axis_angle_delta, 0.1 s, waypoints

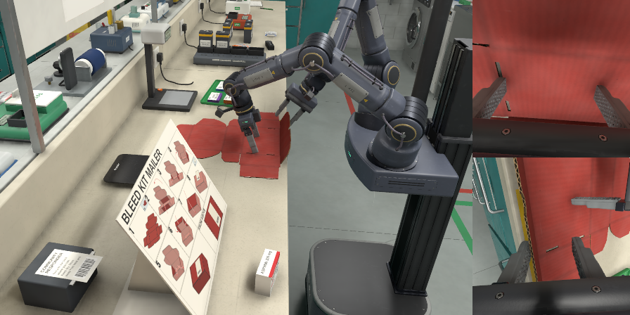R 411 -42 74, 54 -1 -84, 84 0 54, 50. L 511 55 17, -34 0 -94, 1 -100 0, 110. Base. Camera 471 1431 744, 7 -86 -50, -100 -9 3

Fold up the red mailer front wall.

right position: 1.4 0.0 0.1; rotation: 0.03 1.00 0.00 7.7; gripper: 4.4
left position: -0.1 0.0 -0.8; rotation: -0.18 0.11 -0.98 0.6; gripper: 11.0
base: 0.0 0.0 0.0
